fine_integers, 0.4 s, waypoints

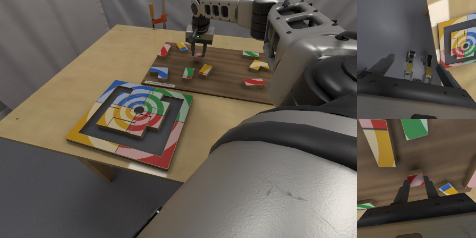R 509 -615 815, 13 -22 -97, 86 52 0, 38. L 388 111 1068, 0 0 -100, 0 -100 0, 110. Base. Head -46 52. Camera 93 -54 1192, 43 -45 -78, -72 -70 0
50882,-61469,81498,14307,25303,-1879,3771,38797,11147,106804,31413,20,-5,11000,0,0,0,-7985,9000

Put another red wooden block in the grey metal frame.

48571,-55786,83766,14326,25313,-1895,2773,38784,11185,106822,31410,20,2,11000,-8,6,-3,-7962,8995
